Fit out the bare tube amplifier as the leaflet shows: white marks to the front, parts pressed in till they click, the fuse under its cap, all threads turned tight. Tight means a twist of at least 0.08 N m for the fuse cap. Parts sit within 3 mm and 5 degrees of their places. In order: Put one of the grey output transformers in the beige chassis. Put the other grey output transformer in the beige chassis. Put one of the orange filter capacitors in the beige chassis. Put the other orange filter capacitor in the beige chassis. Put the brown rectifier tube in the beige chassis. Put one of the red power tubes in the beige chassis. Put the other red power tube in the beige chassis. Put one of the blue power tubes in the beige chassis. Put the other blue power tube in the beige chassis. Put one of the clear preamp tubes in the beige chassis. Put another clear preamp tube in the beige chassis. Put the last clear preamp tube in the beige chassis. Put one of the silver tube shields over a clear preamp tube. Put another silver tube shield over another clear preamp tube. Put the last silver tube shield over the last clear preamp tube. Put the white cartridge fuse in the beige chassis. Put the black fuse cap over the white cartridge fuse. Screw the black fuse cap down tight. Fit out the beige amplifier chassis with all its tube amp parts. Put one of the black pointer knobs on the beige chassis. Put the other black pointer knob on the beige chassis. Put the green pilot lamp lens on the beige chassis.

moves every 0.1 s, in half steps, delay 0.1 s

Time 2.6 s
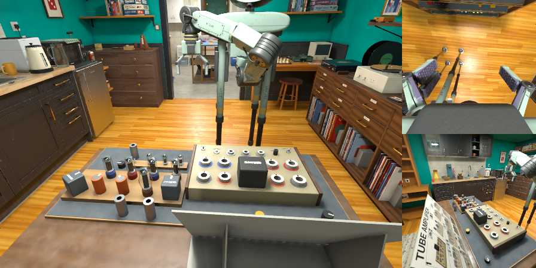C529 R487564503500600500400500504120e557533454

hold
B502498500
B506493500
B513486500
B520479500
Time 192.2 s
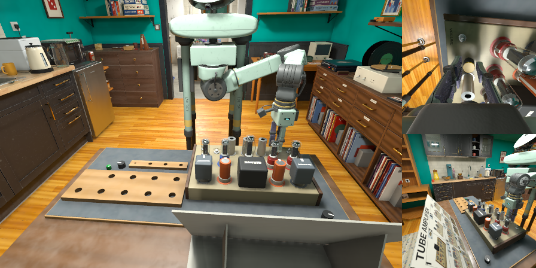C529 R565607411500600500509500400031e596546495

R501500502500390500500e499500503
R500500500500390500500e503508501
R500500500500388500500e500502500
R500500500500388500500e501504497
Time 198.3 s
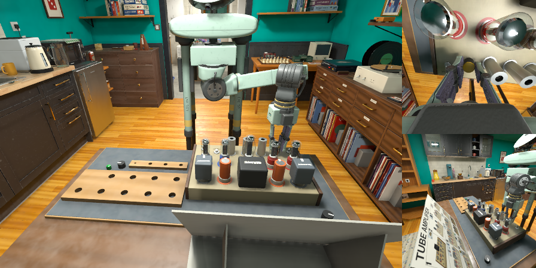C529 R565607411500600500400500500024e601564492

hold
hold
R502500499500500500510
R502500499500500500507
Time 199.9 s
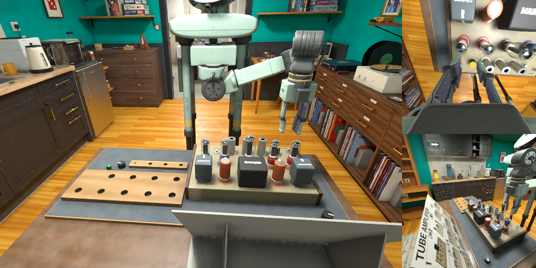C529 R570583398499600500400499498034e596546481

R537520379499468498500
R537536382499468498500
R536552388499470498500
R534566396498474497500
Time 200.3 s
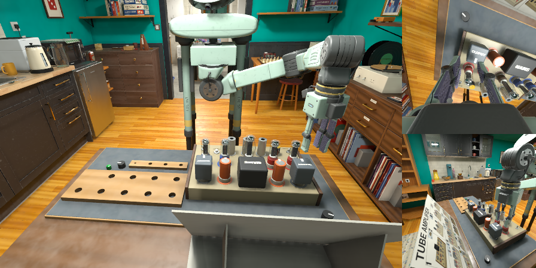C529 R578586373499600501403499476036e590547459

R528582414498480497503
R523598428496484498500
R517600452496490498500
R508586476
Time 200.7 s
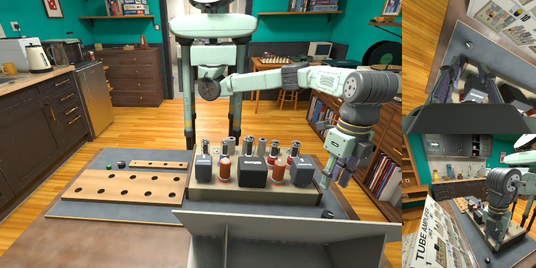C529 R584603354499600501408500461040e584556442

R502568492499498498500
R499546498
R500526500
hold
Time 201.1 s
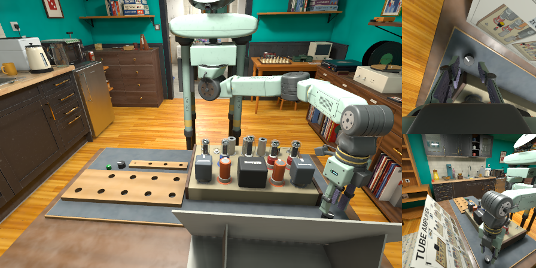C529 R585617350500600501409500459040e584563440

hold
hold
R500518500
R500532500
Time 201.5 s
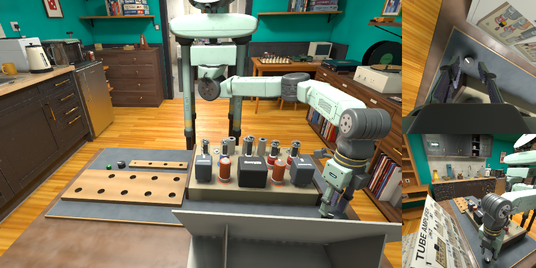C529 R585618350500600500409500459040e584563440

R500536500
R502526499500500500461
hold
R500504500
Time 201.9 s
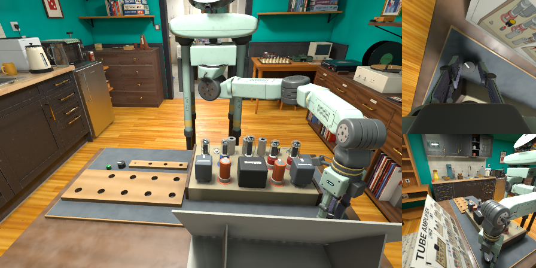C529 R585625350500600500409500459039e585566440

hold
hold
hold
hold
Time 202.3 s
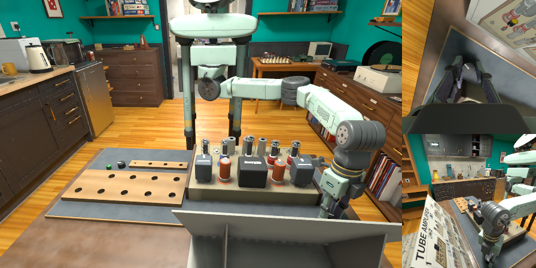C529 R585625350500600500409500459026e585567440

hold
R500496500
R500482500
R500460500
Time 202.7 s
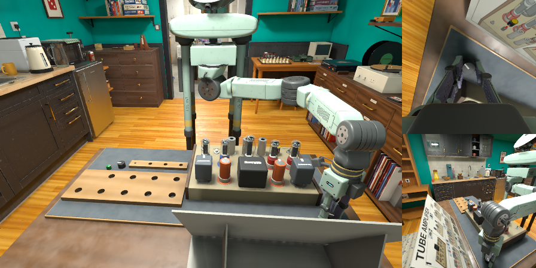C529 R585625350500600500409500459026e585567440

R500426504500498500500
R499398510500494500500
R496390531500480500500
R495396553500462500500
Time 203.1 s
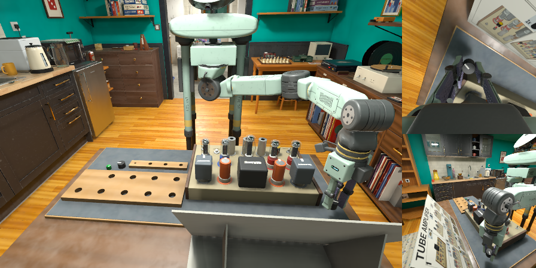C529 R585610351500600500410500457026e584559441

R495412571500446500500
R492426581501432502500e521444574
R492448581502428503500
R491460576502426503500
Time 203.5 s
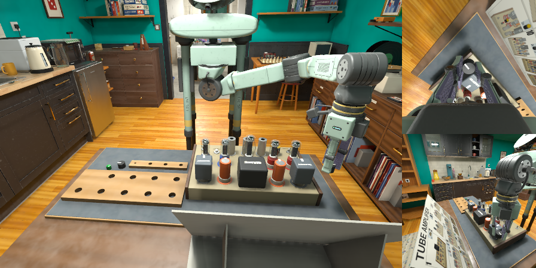C529 R583591365501600499432500427026e588547454

R492472574503424501500
R494480573503426501500e513482565
R494486573501426502500e517498565
R494492573501424502500e519510564
